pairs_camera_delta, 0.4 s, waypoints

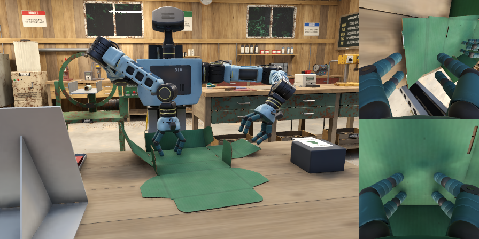R -40 119 1032, 2 98 19, -97 7 -24, 47, tips 19 -33 130, 19 31 130, -19 31 130, -19 -31 130. L 279 61 1076, -59 81 1, -77 -56 -31, 56, tips 19 37 131, 19 -36 131, -19 -36 131, -19 37 131. Base. Camera 334, -1 -98 -20

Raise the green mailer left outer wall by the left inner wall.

R: position x=-1 y=+8 z=+2 rotation rx=+0.3 ry=-0.1 rz=+0.4 grip=+7 thumb thumb_x=+0 thumb_y=-3 thumb_z=+1 index index_x=+0 index_y=+5 index_z=+1 middle middle_x=+0 middle_y=+5 middle_z=+1 ring ring_x=+0 ring_y=-4 ring_z=+1 | L: position x=-38 y=+12 z=-8 rotation rx=-0.5 ry=-0.4 rz=+2.1 grip=-1 index index_x=+0 index_y=+0 index_z=+1 middle middle_x=+0 middle_y=+0 middle_z=+0 ring ring_x=+0 ring_y=+0 ring_z=+0 | base forward=+0 left=+0 turn_left=+0.0
